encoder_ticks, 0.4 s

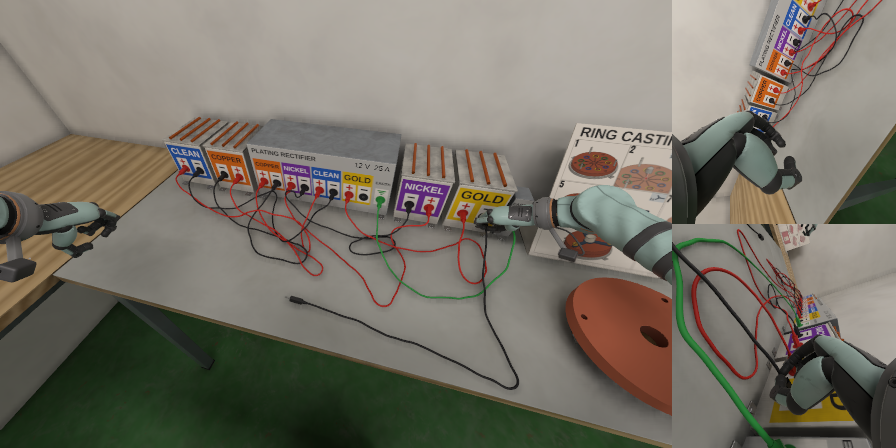R joints 51 71 -43 73 143 -55 -79, 614 -359 48, 44 9 -90, 25 95 21, 0, tips 15 32 90, 16 45 92, 5 37 54. L joints 87 113 -82 124 88 -50 30, 472 414 162, 11 27 -96, -93 36 0, 8, tips 15 -25 90, 15 -55 91, 6 -36 62. Torso joints 185. Base. Head 0 34. Camera 184 0 505, 70 0 -72, 0 -100 0
2631,2861,1555,2880,3672,1420,1151,0,15,32,90,16,45,92,5,37,54,3037,3335,1115,3459,3047,1484,2391,8,15,-25,90,15,-55,91,6,-36,62,185,0,0,2048,2048,2439

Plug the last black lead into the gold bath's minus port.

2652,2834,1553,2829,3675,1394,1143,0,19,57,71,22,22,70,5,38,52,3036,3330,1115,3455,3047,1482,2391,8,15,-24,90,14,-55,92,6,-36,62,185,0,0,2048,2049,2439
